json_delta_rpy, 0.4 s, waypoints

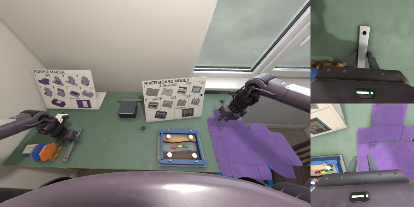R 436 -409 135, 0 0 -100, -3 -100 0, 32. L 352 524 14, 0 0 -100, -3 -100 0, 35. Base. Head 0 52. Camera 129 1 691, 61 0 -79, 0 -100 0

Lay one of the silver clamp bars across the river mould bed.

{"right": {"position": {"x": 0.3, "y": 0.1, "z": -0.1}, "rotation": {"roll": 0.1, "pitch": 0.0, "yaw": 0.0}}, "left": {"position": {"x": 0.1, "y": -0.1, "z": 0.1}, "grip": 0.09}, "base": {"forward": -0.1, "left": 0.0, "turn_left": 0.0}}
